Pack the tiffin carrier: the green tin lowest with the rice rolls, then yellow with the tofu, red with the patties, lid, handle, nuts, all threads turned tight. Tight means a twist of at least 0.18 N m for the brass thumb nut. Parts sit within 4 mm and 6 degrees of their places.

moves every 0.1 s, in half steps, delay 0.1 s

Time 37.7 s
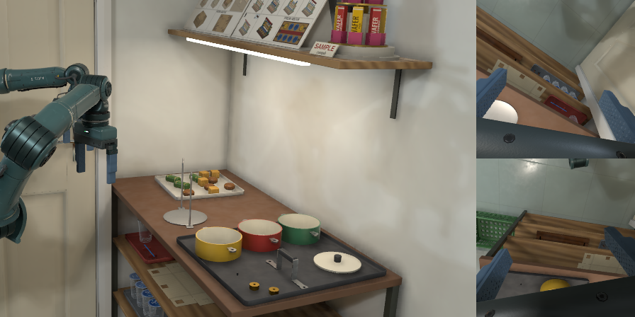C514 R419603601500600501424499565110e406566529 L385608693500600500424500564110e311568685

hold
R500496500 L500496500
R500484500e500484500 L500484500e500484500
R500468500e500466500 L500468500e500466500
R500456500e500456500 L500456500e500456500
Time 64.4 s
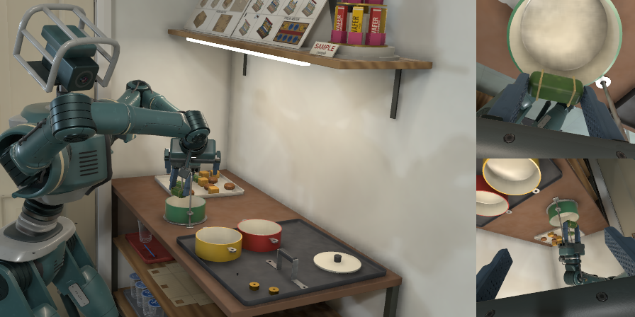C514 R476604632494569572400500491110e423556544 L460655724486598486570500429061e416581782

L502572500
L500562500
L500548500
L500534500500500500511
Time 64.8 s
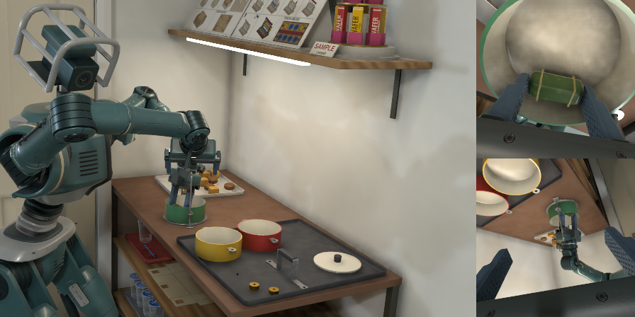C514 R476604632494569572400500491110e423556544 L460669724486598486570500429061e420586782

L500518500
hold
hold
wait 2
L500470500
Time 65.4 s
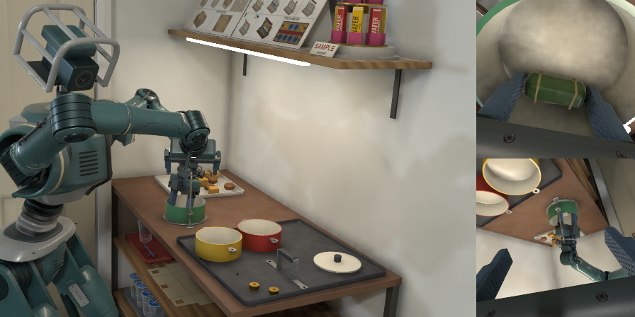C514 R476604632494569572400500491110e423556544 L460671724486598486570500429072e421588781

L500438500500500500464
L500412500e471472501
L500400500
L500396500
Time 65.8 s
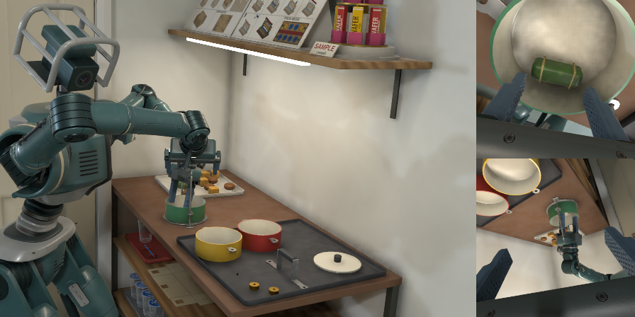C514 R476604632494569572400500491110e423555544 L460657724486598486570500429059e415582782

L500394500
L501394504500502500500
L501396513500506500500
L502406533499514498500
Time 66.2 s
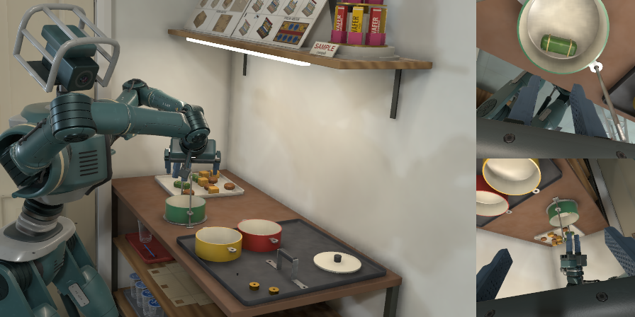C514 R476604632494569572400500491110e423555544 L460634724486598486570500428036e411579782

L505424557497526495500
L505456581498536493500e451484496
L504486600498544491500e446488495
L505512606498546489500
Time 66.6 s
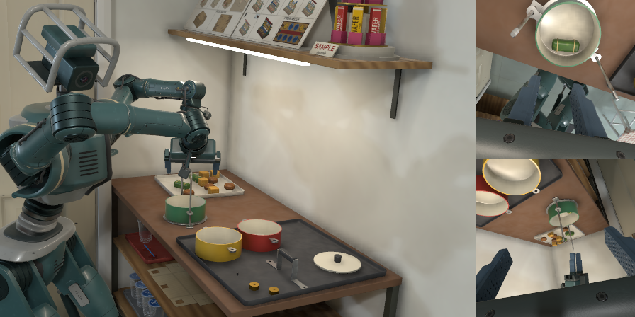C514 R476604632494569572400500491110e423556543 L461621738488598487553496415036e401576781

L505524604498548489500
L505530604500548492500
L507532605500548492500
L505532604500546490500
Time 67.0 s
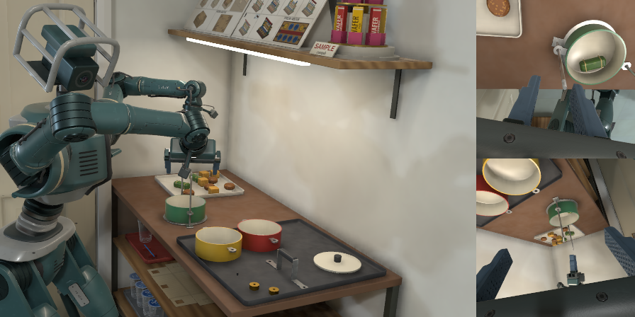C514 R476604632494569572400500491110e423555543 L462626761490599490520492402036e393575780

L505532604502548490500
L505530604502548490500
L507530605502548492500e505518505
L507532605504548493500
